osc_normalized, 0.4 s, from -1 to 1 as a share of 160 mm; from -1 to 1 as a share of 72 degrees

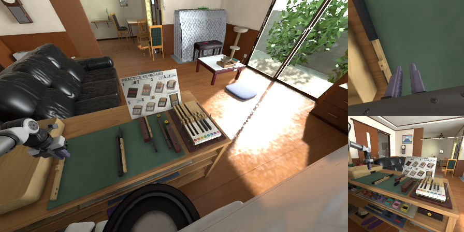R 683 384 107, 0 0 -100, 3 -100 0, 16. Base. Camera 245 -29 660, 65 -25 -72, -37 -93 0

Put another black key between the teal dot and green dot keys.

[-0.026, 0.339, -0.081, -0.004, 0.000, 0.000, 0.71, 0.000, 0.000, 0.000]
